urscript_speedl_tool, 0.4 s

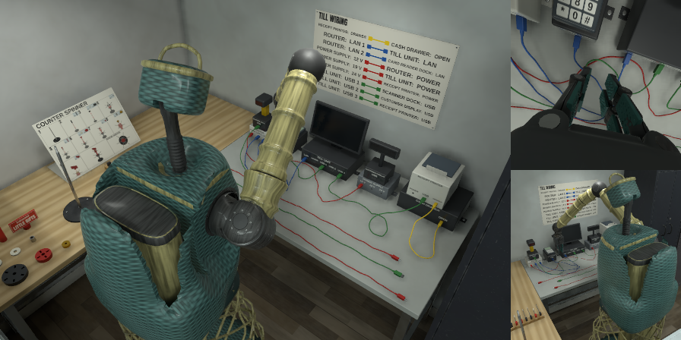R 109 1180 1570, 6 100 3, 77 -3 -64, 27. Base. Camera 1314, -2 65 76, 100 3 0

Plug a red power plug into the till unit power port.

speedl(in_tool([0.004, -0.227, -0.034, -0.04, 0.03, 0.00]), a=5)
rq_move(201)
set_base([0.000, 0.000, 0.000])
